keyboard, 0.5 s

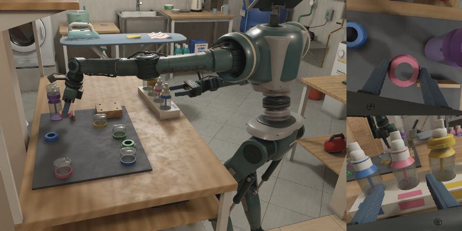R 25 559 1415, -93 7 -36, -36 1 93, 70. L -427 566 1165, -34 94 -5, -16 -1 99, 51. Base. Camera 639, 2 44 90, 100 -3 0

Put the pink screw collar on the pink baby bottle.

L> d87 r51 w46 e3 x11
